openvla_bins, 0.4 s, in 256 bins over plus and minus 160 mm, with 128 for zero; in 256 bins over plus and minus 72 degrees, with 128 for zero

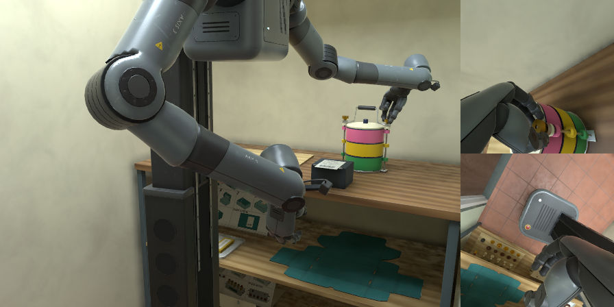R 161 161 935, 46 17 87, -37 93 1, 35, tips 17 21 124, 26 72 125, 6 73 124, -15 73 121. L 600 -130 1495, -29 93 21, -4 21 -98, 21, tips 17 -29 124, 25 -66 125, 6 -67 125, -13 -40 67. Base. Camera 1244, -1 -98 -21

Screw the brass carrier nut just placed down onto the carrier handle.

128 128 128 128 128 128 92 128 128 128 128 128 128 128 128 128 128 128 128 126 130 127 128 198 143 5 130 114 123 127 136 125 128 135 124 128 128 124 128 128 128
